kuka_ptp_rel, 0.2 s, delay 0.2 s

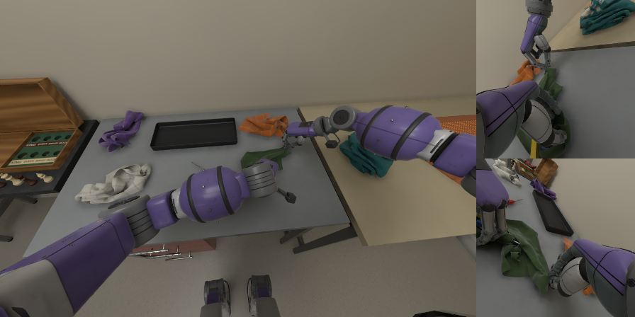R joints 79 58 -78 84 103 -37 -44, 530 -246 847, 4 6 -100, 61 79 7, 0, tips 17 46 121, 23 56 126, 6 51 123, -10 43 56. L joints 59 9 -76 103 9 -79 54, 390 -130 826, 0 0 -100, -89 46 0, 31, tips 15 -24 125, 23 -70 125, 6 -69 126, -10 -40 66. Torso joints 465. Base. Head -5 55. Camera 142 -6 1342, 57 -5 -82, -9 -100 0

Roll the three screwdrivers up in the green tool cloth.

L: PTP_REL {A1 0.88, A2 0.78, A3 1.41, A4 3.38, A5 1.52, A6 -3.02, A7 -0.64}
L: GRIP(30.4)
